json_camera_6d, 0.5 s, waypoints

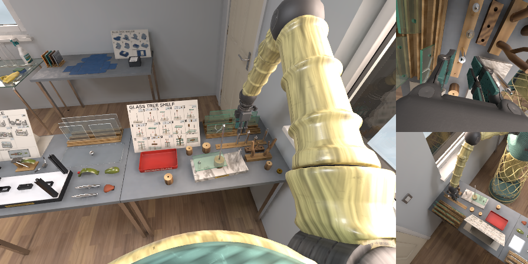R 254 -23 1083, 0 71 71, 13 70 -70, 37. Base. Head -23 45. Camera 895, 0 -71 -71
{"arm": {"position": [0.254, -0.023, 1.083], "rotation": [0.991, -0.091, 0.093, 0.130, 0.702, -0.700], "gripper": 0.037}, "base": [0.000, 0.000, 0.000], "head": [-0.394, 0.782]}

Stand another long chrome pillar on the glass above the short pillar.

{"arm": {"position": [0.254, 0.020, 1.125], "rotation": [0.991, -0.091, 0.093, 0.130, 0.702, -0.700], "gripper": 0.037}, "base": [0.000, 0.000, 0.000], "head": [-0.392, 0.782]}
